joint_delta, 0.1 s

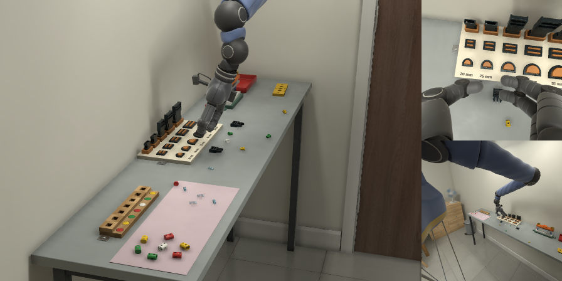R joints 62 61 -88 94 -61 -34 -112, 745 -557 67, 25 -24 -94, -67 -74 1, 30, tips 0 -27 159, 15 25 160, -15 25 160. Torso joints 881. Base. Camera 1591 1066 722, -44 -83 -35, -88 47 1

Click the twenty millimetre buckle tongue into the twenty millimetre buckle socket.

R503497524438433673488499t500500500i500500500m500500500 B500500500
